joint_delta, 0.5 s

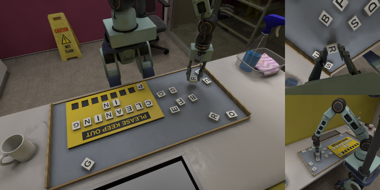R joints -32 39 5 114 -6 27 69, 388 263 825, 0 0 -100, -46 -89 0, 41. Torso joints 367. Base. Camera 904 -190 1400, -64 20 -74, 33 94 -4

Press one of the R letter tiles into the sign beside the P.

R700426591653359441118489 B500500500
